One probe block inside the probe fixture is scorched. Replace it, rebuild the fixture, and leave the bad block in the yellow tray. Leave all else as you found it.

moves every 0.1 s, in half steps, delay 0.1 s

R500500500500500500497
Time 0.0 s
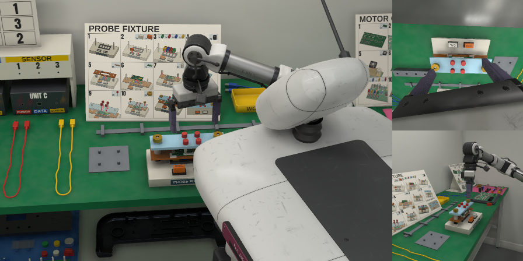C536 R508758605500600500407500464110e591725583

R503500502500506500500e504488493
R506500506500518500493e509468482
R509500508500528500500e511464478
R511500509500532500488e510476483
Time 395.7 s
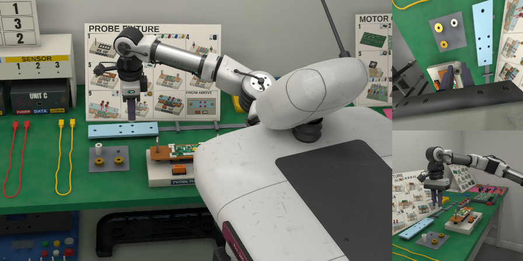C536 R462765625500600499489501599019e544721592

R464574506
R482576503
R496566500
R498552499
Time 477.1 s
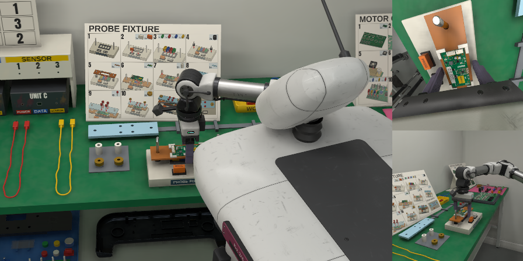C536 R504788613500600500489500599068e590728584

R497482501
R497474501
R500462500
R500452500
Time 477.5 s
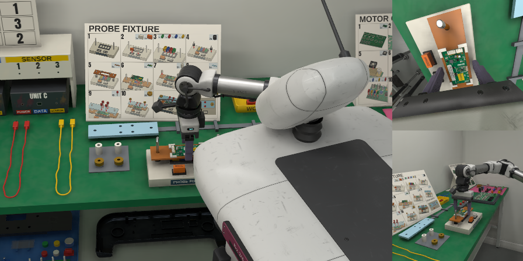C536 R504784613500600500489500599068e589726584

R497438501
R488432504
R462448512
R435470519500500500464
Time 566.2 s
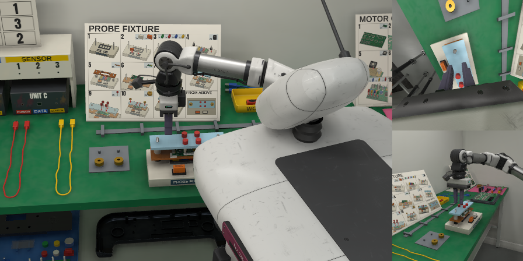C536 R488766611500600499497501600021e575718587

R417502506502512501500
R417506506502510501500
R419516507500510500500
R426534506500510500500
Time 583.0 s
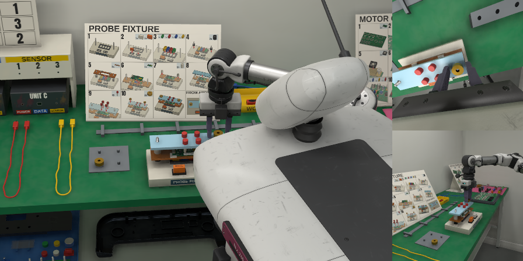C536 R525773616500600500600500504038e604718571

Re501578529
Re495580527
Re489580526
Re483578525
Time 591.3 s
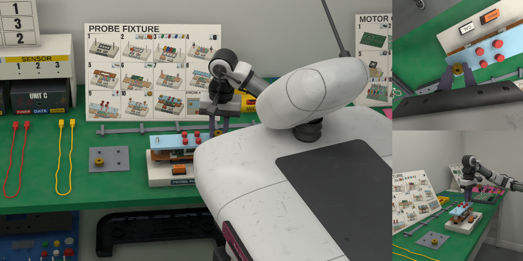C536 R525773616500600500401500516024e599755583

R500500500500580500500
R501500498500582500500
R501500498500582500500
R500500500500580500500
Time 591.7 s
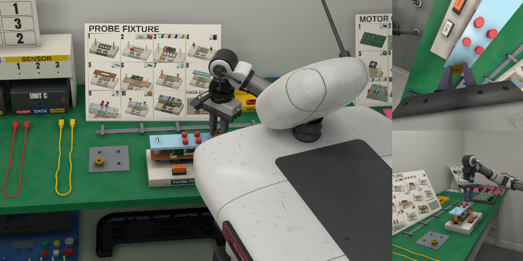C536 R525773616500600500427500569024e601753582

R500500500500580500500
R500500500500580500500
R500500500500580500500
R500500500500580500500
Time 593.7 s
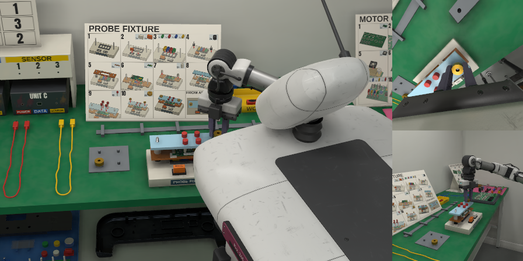C536 R525773615500600500591500459024e604736577

R500500500500500500514
hold
hold
hold
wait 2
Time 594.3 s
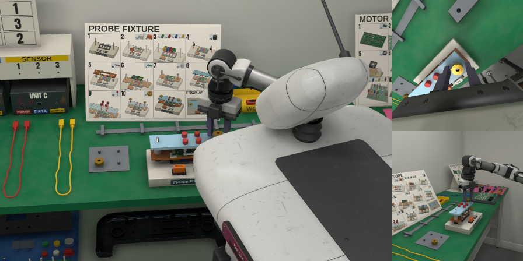C536 R525773615500600500591500459038e604736577

hold
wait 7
R500500500500492500500
R500500500500470500500
R500500500500448500500
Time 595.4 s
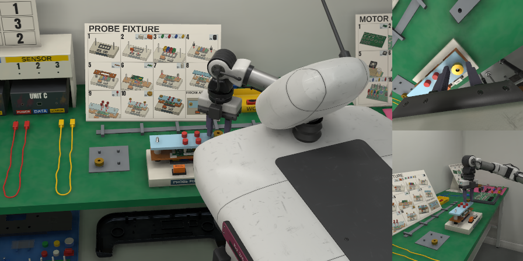C536 R525773615500600500593500464038e604736577

R500500500500438500500
R500500500500438500500
R500500500500438500500
R499500502500438500500
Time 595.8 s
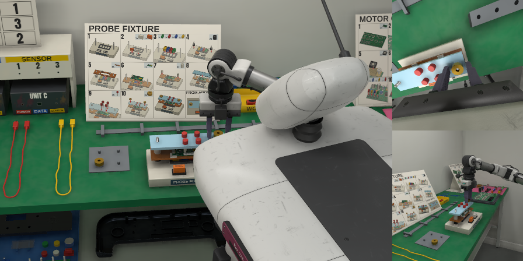C536 R525773615500600500600500508038e604738578

R499500502500438500500
R500500500500438500500
R500500500500438500500
R500500500500438500500
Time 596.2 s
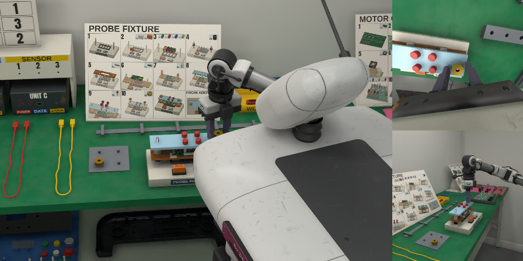C536 R525773615500600500586500552038e604741579

R500500500500438500500
R500500500500438500500
R500500500500438500500
R500500500500438500500
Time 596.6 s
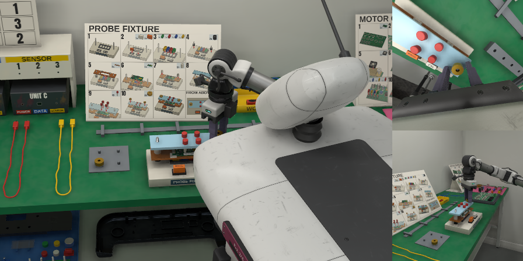C536 R525773616500600500553500585038e603743580

R500500500500436500500
R500500500500436500500
R500500500500438500500
R500500500500438500500
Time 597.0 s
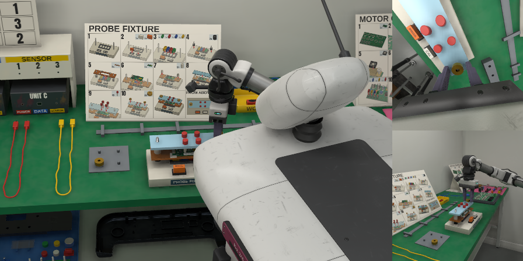C536 R525773615500600500509500600038e603745580

R500500500500438500500
R500500500499438502500
R500500500499438502500
R500500500500438500500
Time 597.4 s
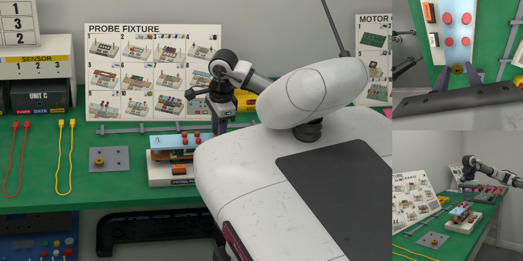C536 R525773616499600500464500593038e602747580

R500500500500438500500
R500500500500438500500
R500502500500438500500
R498502499500438500500
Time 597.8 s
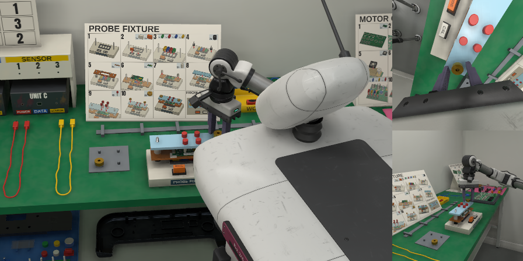C536 R525773616499600499426500567038e602749581

R500500500500446500500
R500500500500468500500
hold
R500500500
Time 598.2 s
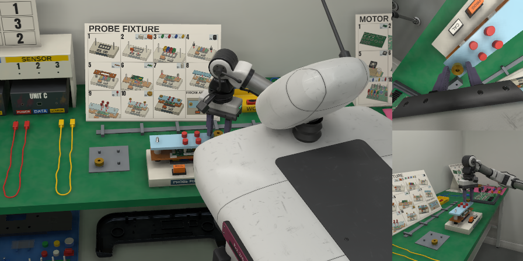C536 R525774615499600499409500540038e601750581

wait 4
R500500500500500500497
hold
hold
hold
R500500500500500500497
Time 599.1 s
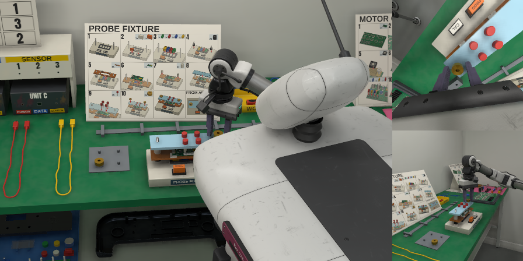C536 R525774615499600499409500541035e601750581

hold
R500500500500500500497
hold
R500500500500500500497
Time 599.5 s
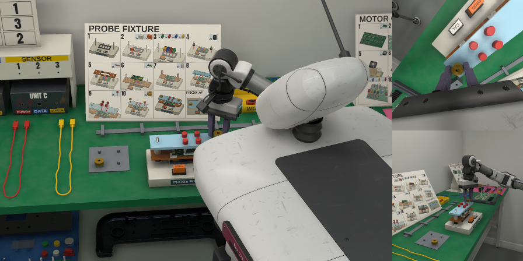C536 R525774615499600499409500541029e601750581

hold
R500500500500500500497
hold
R500500500500500500497
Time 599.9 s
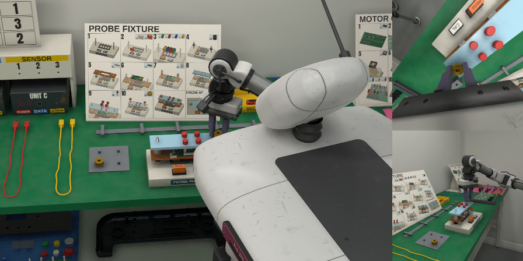C536 R525774615499600499409500541025e601750581

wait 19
R500500500500510500500
R500500500500540500500
R500500500500568500500
R500500500500578500500
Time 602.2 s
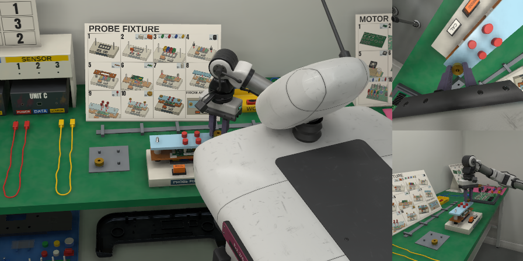C536 R525774615499600499414500552024e602750581

R500500500500580500500
R500500500500580500500
R500500500500580500500
R500500500500582500500
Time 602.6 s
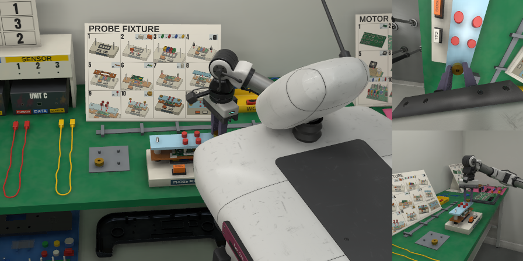C536 R525774615499600500458500591024e603747580

R500500500500582500500
R500500500500580500500
R500500500500580500500
R500500500498580499500
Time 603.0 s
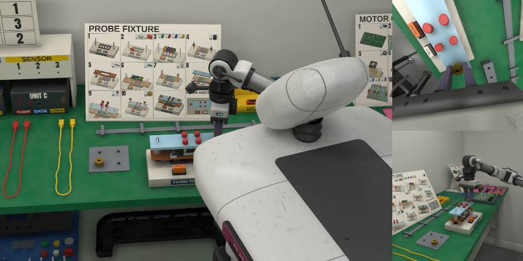C536 R525774615499600500516500599024e604743579

R500500500498580499500
R500500500500580500500
R500500500500580500500
R500500500500580500500
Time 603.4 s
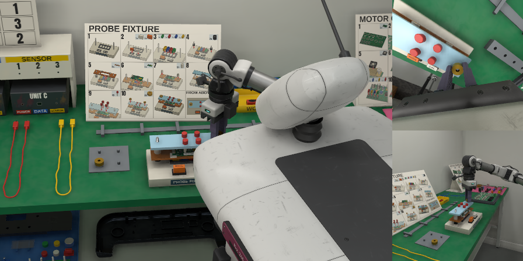C536 R525774615499600500569500572024e604739578

R501500498500582500500
R500500500500582500500
R501500498498580499500
R500500500500580500500
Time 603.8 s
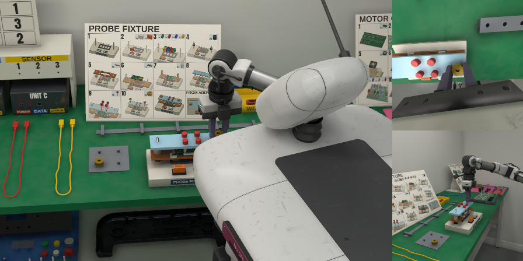C536 R525774615500600501598500521024e605734577

R500500500500580500500
R500500500500570500500
R500500500498540499500
hold
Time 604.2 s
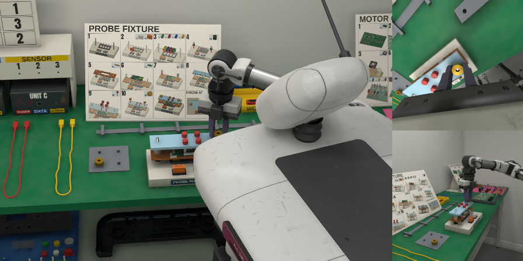C536 R525774615500600501594500465024e605729575

R500500500500502500500
hold
hold
R500500500500500500514
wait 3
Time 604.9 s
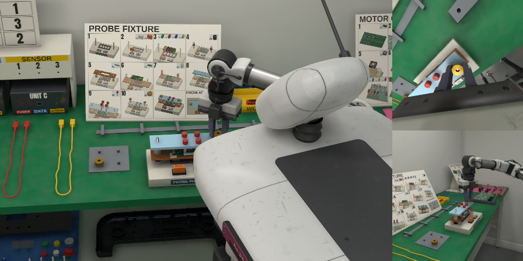C536 R525774615500600500591500459024e605729575

hold
hold
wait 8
R500500500500492500500
R500500500500470500500
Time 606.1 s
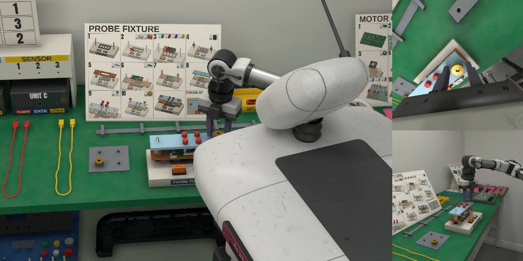C536 R525774615500600500591500459038e605729575

R500500500500448500500
R500500500500438500500
R500500500500438500500
R500500500500438500500
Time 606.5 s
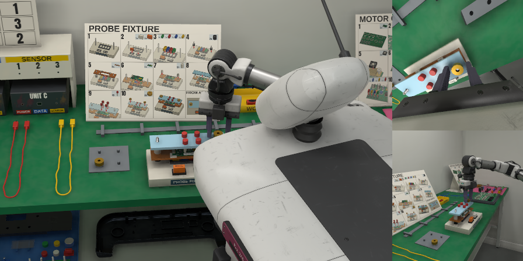C536 R525774615500600500600500490038e605731576

R500500500500438500500
R498500499500438500500
R500500500500438500500
R500500500500438500500
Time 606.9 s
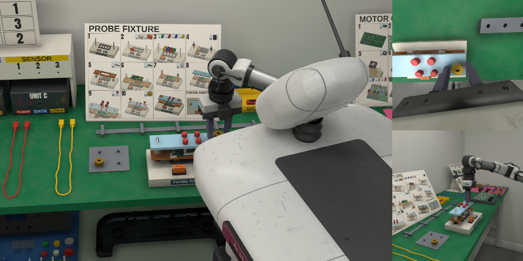C536 R525774615500600500593500536038e605734577

R500500500500438500500
R500500500500438500500
R500500500500438500500
R500500500500438500500
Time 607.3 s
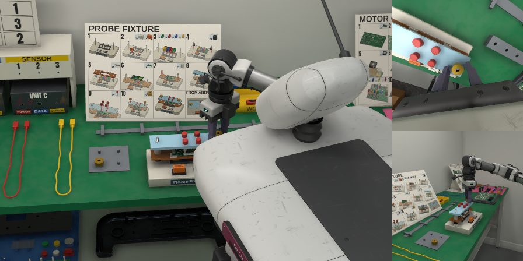C536 R525774615500600500567500574038e604737578

R500502500500438500500
R500502500500436500500
R500500500500436500500
R500498500500438500500
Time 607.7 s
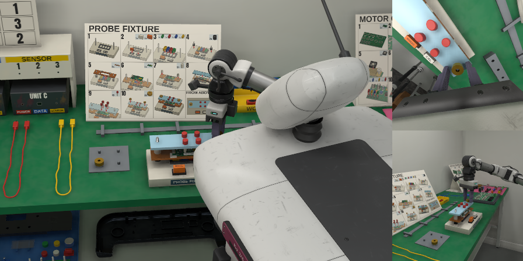C536 R525774615500600500527500596038e604740578

R499500502500438500500
R499500502500438500500
R500500500500438500500
R500500500500438500500
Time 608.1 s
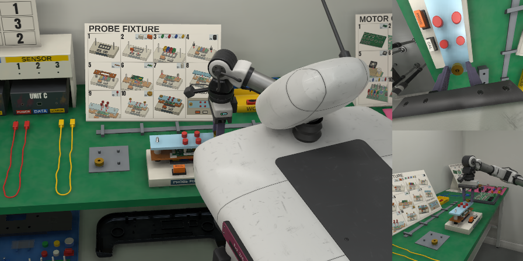C536 R525774616500600500480500598038e603742579

R498500499500438500500
R500500500500438500500
R501500498500438500500
R500500500500438500500
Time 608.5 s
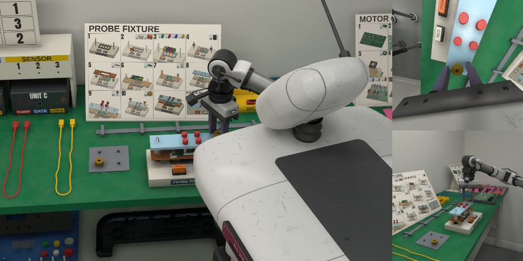C536 R525774616500600500439500579038e603745580

R500500500500438500500
R500500500500446500500
R500500500500468500500
hold
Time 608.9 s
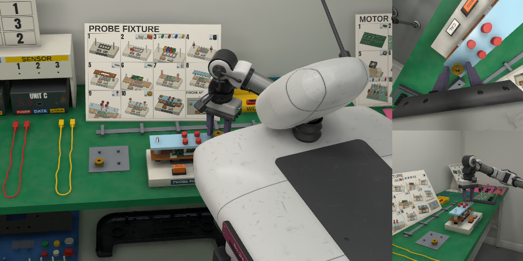C536 R525774615500600500411500545038e603747580

hold
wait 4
R500500500500500500497
hold
hold
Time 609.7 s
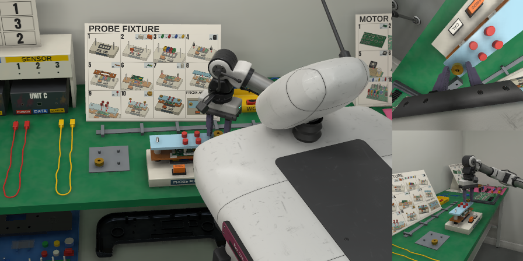C536 R525774615500600500409500541038e602747580

hold
R500502500500500500497
hold
R500500500500500500497
